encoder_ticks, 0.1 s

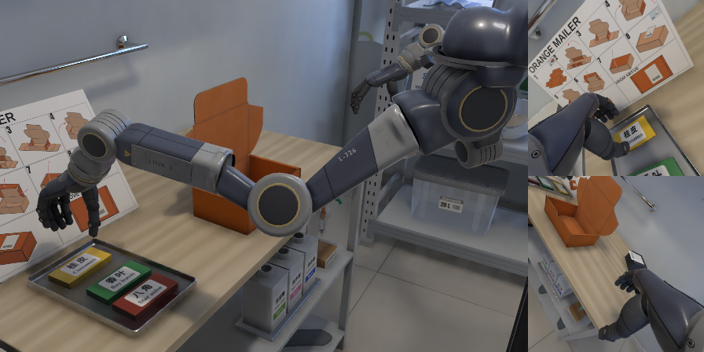R joints 74 29 -29 110 57 -106 -40, 392 -375 920, 9 4 -100, 90 43 10, 85, tips 15 -3 124, 21 96 125, 4 97 125, -13 97 122, -27 96 107. L joints 34 61 -31 44 36 -63 -14, 688 404 861, 0 0 -100, -100 -1 0, 52, tips 15 -13 125, 21 -80 126, 4 -80 125, -12 -80 122, -27 -81 109. Torso joints 542. Base. Camera -22 970 1372, 44 -79 -43, -87 -50 2
2887,2380,1723,3298,2697,842,1590,85,15,-3,124,21,96,125,4,97,125,-13,97,122,-27,96,107,2437,2742,1696,2545,2455,1327,1888,52,15,-13,125,21,-80,126,4,-80,125,-12,-80,122,-27,-81,109,542,0,0,2048

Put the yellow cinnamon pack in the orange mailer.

2887,2380,1723,3299,2697,842,1590,84,15,-2,124,21,97,125,4,97,125,-13,97,122,-27,98,106,2429,2719,1697,2520,2440,1371,1894,40,15,-27,123,21,-74,125,4,-77,124,-12,-75,122,-27,-77,109,542,0,0,2048
